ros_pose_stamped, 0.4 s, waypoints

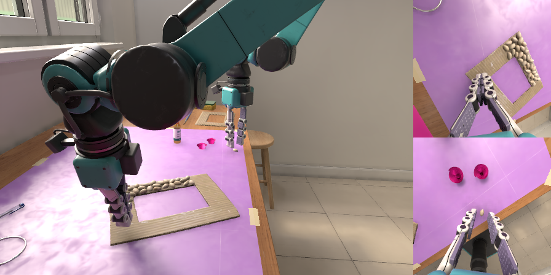R 513 -417 36, -1 0 -100, -76 -66 1, 28. L 719 -18 39, 0 -28 -96, 0 -96 28, 0. Camera 556 367 334, 5 -93 -35, -100 -6 2
right_pose: {position: {x: 0.5126, y: -0.4175, z: 0.0364}, orientation: {x: 0.910, y: -0.415, z: -0.003, w: 0.002}}
right_gripper: {position: 0.0278}
left_pose: {position: {x: 0.7187, y: -0.0181, z: 0.0387}, orientation: {x: 0.990, y: -0.001, z: 0.001, w: 0.144}}
left_gripper: {position: 0.0000}

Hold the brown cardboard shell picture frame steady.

right_pose: {position: {x: 0.5118, y: -0.4169, z: 0.0327}, orientation: {x: 0.906, y: -0.423, z: -0.002, w: 0.002}}
left_pose: {position: {x: 0.7181, y: -0.0177, z: 0.0369}, orientation: {x: 0.989, y: -0.002, z: 0.001, w: 0.147}}
